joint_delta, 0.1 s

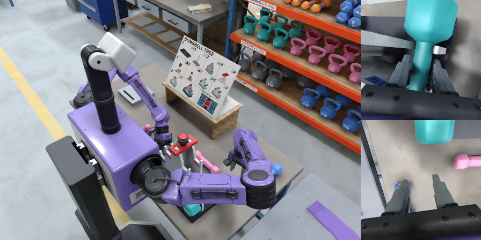R joints 114 53 50 110 -61 -78 63, 474 -249 152, 0 0 -100, -16 99 0, 44. L joints 102 42 42 122 -49 -38 51, 305 75 78, -31 -48 -82, 0 86 -50, 41. Torso joints 818. Base. Camera -186 -661 1181, 45 56 -70, 77 -64 -1

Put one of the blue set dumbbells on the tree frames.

R501500500501500500501500 L514515500506512483496500 B500500500
